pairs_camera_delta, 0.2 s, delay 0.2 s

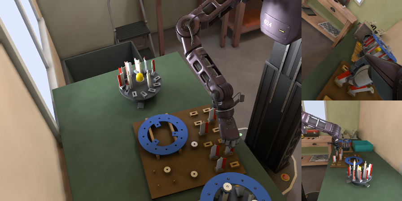R 294 156 1065, 9 68 73, 22 70 -68, 1, tips 13 32 104, 20 46 105, 6 45 105, -8 34 55, -18 33 49. Base. Camera 1853, -9 -68 -73

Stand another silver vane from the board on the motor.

position x=-31 y=-47 z=-20 rotation rx=+0.4 ry=+4.4 rz=+4.8 grip=-1 thumb thumb_x=+1 thumb_y=+7 thumb_z=-2 index index_x=-1 index_y=-4 index_z=-1 middle middle_x=+0 middle_y=-5 middle_z=-1 ring ring_x=+0 ring_y=+0 ring_z=-4 little little_x=+0 little_y=+0 little_z=-3 | base forward=+0 left=+0 turn_left=+0.0
